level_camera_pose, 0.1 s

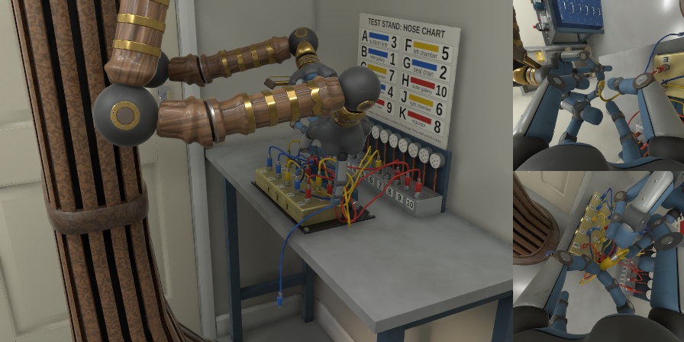R 153 433 1158, -9 70 70, 99 0 13, 0, tips 0 -9 162, 115 0 177, 0 9 162, -115 0 177. L 148 382 1207, 11 56 -82, -75 59 30, 52, tips 0 36 179, 36 0 179, 0 -36 179, -35 0 179. Camera 1485, -1 38 93, 100 3 0
R538608540491570570599500513000t500500500i500500500m500500500r500500500 L537596552511556418425559530052t500500500i500500500m500500500r500500500

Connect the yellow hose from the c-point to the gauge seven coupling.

Rt500507494m500487490 L537599548511556418425559530044t500496500i495500500m500505500r505500500
